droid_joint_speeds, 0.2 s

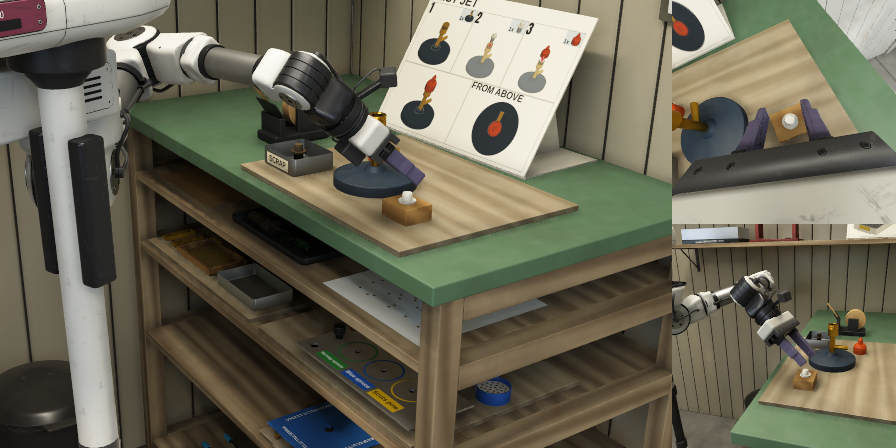R joints -37 100 75 136 118 75 -73, 649 -262 86, 63 -40 -66, -54 -84 0, 46. Torso joints 535. Base. Camera -562 -996 556, 76 54 -37, 59 -81 2

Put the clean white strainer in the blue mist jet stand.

[0.02, -0.08, 0.18, 0.06, 0.21, -0.03, -0.08, 0.59, 0.000, 0.000, 0.000, 0.00]
